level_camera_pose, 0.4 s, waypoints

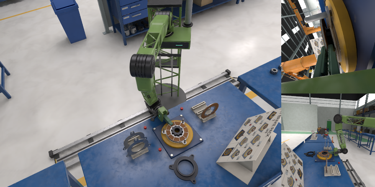R 96 1153 730, 53 9 -84, -5 100 7, 5. Base. Camera 1212, -8 74 67, 99 10 0
R524788433553509416495600507005 B500500500

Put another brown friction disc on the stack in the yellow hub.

R524788432553509416495600507019
